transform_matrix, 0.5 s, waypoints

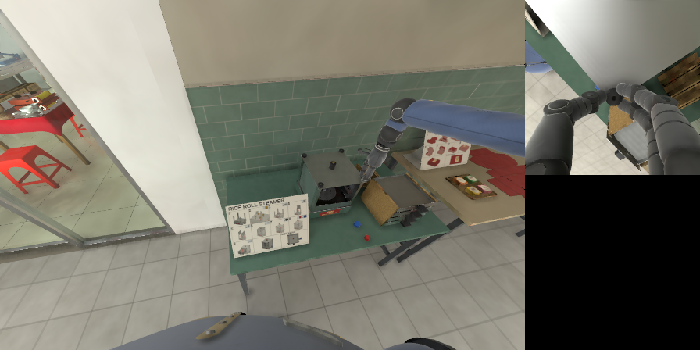R 812 -464 317, 0 1 -100, 91 -41 0, 15, tips 0 -20 176, 15 16 176, -15 20 177. Base. Camera 137 -1 975, 70 7 -71, 10 -100 -1
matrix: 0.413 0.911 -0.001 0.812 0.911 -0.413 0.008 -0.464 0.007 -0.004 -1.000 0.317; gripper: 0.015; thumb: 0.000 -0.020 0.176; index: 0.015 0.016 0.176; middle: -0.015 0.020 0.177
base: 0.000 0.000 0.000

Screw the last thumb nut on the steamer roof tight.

matrix: 0.142 0.990 0.000 0.815 0.990 -0.142 0.009 -0.466 0.009 -0.001 -1.000 0.317; gripper: 0.024; thumb: 0.000 -0.025 0.175; index: 0.015 0.020 0.176; middle: -0.015 0.024 0.177
